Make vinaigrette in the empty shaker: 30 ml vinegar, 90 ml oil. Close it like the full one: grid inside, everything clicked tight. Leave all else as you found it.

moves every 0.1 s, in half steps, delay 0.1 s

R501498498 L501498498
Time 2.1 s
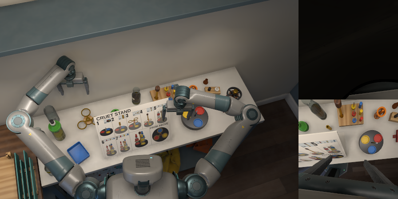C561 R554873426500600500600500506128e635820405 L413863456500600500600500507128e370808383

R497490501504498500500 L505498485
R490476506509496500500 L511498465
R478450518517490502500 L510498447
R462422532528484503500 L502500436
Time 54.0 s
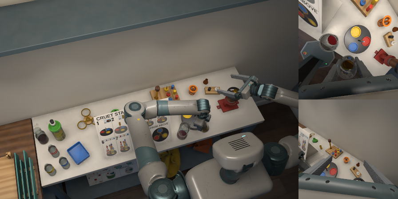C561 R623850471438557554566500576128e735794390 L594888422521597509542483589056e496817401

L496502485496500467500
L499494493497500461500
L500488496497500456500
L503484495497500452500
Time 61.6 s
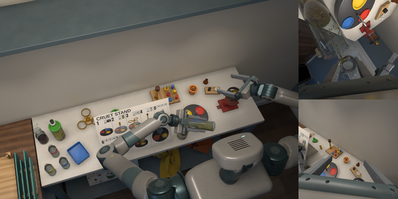C561 R623850471438557554566500575128e735794390 L596878418593537503512462592056e466852365

L497514496501500521500
L497508496501500516500
hold
hold
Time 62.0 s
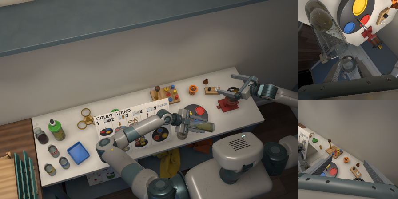C561 R623850471438557554566500575128e735794390 L596881418588548503517463592056e466846369

hold
L499498497
hold
hold
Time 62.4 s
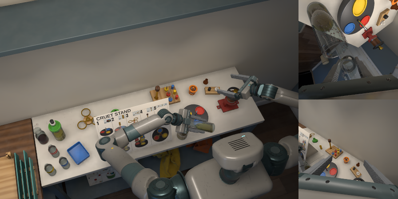C561 R623850471438557554566500575128e735794390 L596881418587549503517463591056e466846369

hold
hold
hold
hold
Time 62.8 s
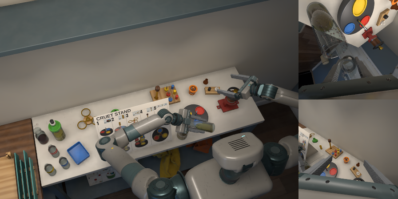C561 R623850471438557554566500575128e735794390 L596881418587549503517463591056e466846369

hold
hold
hold
hold
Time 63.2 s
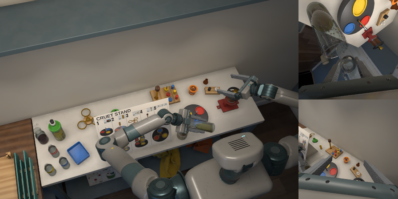C561 R623850471438557554566500575128e735794390 L596881418587549503517463591056e466846369

hold
hold
hold
hold
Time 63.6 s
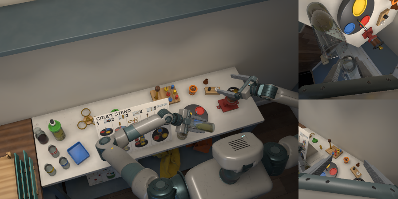C561 R623850471438557554566500575128e735794390 L596881418587549503517463591056e466846369

hold
hold
R491508505496504494500 L497504496502500510500
R483522516489510486500 L497512496503500521500
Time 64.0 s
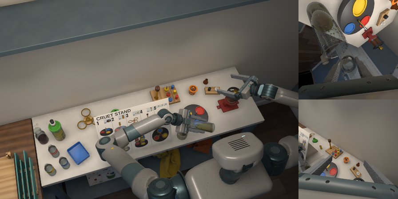C561 R623850471438557554566500575128e735794391 L596881418587549503517463591056e466846370

R464544536480516477500e440522595 L496520498503500535500
R449564553470524470500 L494524499504500542500
R434580566461528465500 L494524499504500546500
R425586570458532464500 L491522500503500548500
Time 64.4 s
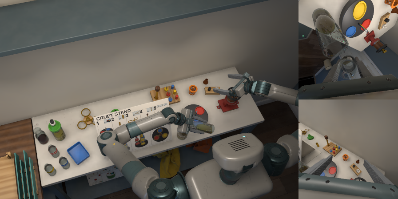C561 R617857478450570551572501569128e723798408 L596885418577564504524466591056e469838378

R420590568454534462500 L492518498505500549500
R418592562451536463500 L493516496505500549500e561436570
R417592555449536464500 L493514496505500549500
R416596548445536466500 L492512498505500549500
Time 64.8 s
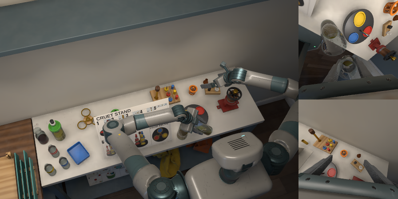C561 R605872490475589537584501554128e695802432 L595888418557582505532472590056e477829389

R421598539448534470500 L492508498504500546500
R427596531450532475460 L496504500505500545500
R445586517458526481460 L502494505504500533500
R463572506469520487460 L506486514
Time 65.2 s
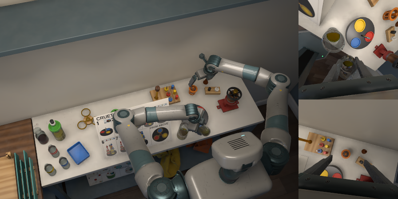C561 R594887496493599515592500540119e671806442 L594890418537593507538478590056e486822396

R480548499479514492460 L503472535
R490524497491508496460 L494456557501500503500
R495508497496502498488 L483446574501500503500e504450515
L475442583500500504500
